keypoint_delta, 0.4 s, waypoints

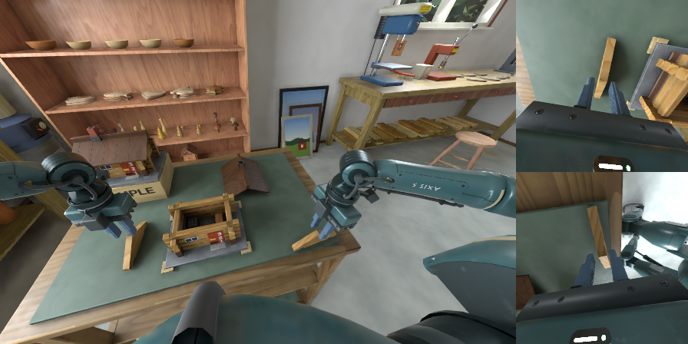R 170 427 262, -16 99 -6, 34 -1 -94, 27. L -355 415 247, -1 100 0, 98 1 18, 27. Base. Camera 500, 0 64 76, 100 0 0

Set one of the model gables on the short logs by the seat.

R500532500 L500500500 B500500500
